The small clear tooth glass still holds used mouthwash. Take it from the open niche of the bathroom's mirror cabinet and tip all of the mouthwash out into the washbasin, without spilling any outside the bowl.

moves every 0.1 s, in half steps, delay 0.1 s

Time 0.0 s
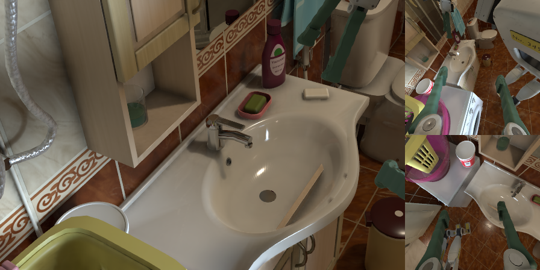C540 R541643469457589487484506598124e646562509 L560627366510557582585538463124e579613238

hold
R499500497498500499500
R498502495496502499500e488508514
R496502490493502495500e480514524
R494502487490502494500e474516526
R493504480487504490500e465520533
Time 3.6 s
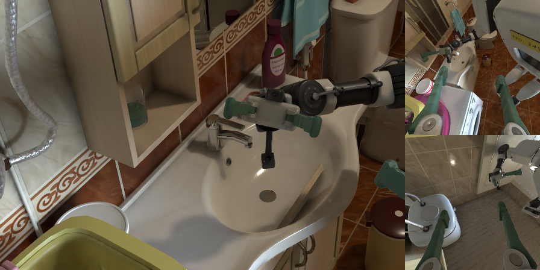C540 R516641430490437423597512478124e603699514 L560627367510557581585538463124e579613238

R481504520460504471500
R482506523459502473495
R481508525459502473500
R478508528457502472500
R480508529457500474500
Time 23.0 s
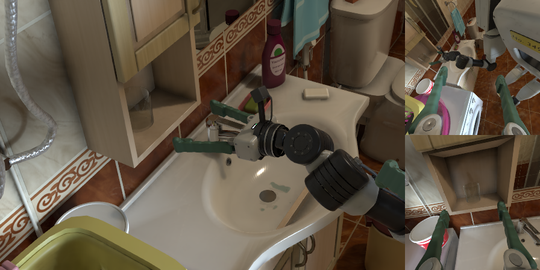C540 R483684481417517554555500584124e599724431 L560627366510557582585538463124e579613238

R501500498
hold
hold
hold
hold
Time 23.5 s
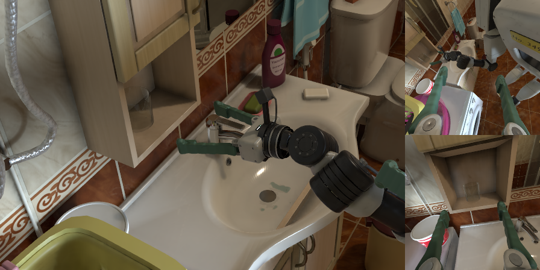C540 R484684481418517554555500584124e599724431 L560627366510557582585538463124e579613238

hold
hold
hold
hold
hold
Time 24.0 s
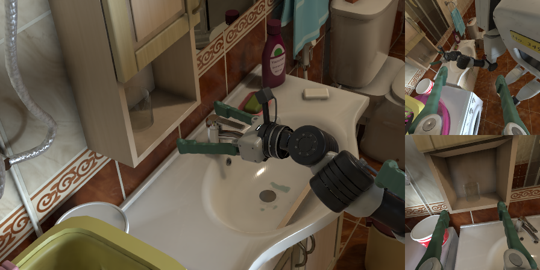C540 R484684481418517554555500584124e599724431 L560627366510557582585538463124e579613238

hold
hold
hold
hold
hold
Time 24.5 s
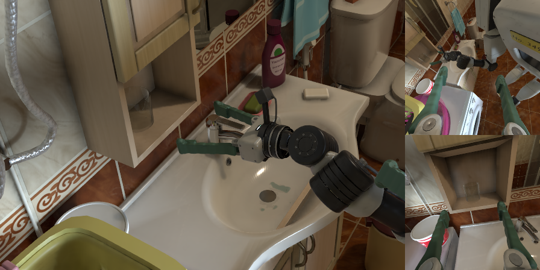C540 R484684481418517554555500584124e599724431 L560627366510557582585538463124e579613238

done
